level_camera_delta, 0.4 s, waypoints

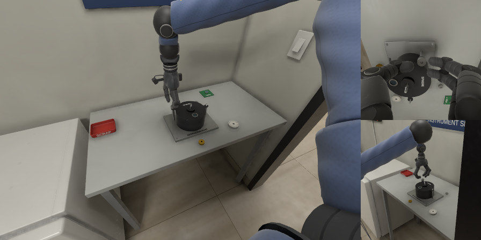R -40 439 598, 1 100 0, -31 1 95, 30, tips 0 -27 158, 15 25 160, -15 25 160. Base. Head -13 43. Camera 569, 0 68 73, 100 0 0

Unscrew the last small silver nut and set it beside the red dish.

R501508501500501501499t500501501i500500500m500500500 B500500500
